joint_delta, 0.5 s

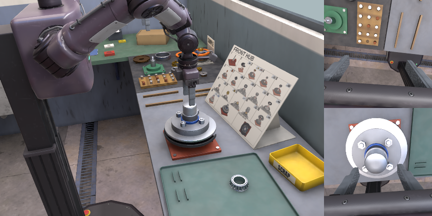R joints 125 25 -129 107 -60 24 -11, 456 -118 207, 0 0 -100, -4 -100 0, 74. L joints -6 134 4 105 -72 41 116, 402 435 344, 0 0 -100, 0 -100 0, 110. Torso joints 818. Base. Camera 199 -1010 705, 15 85 -50, 98 -21 -7

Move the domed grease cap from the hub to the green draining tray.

R419496508480510429489500 L501499499501500499500500 B500500500
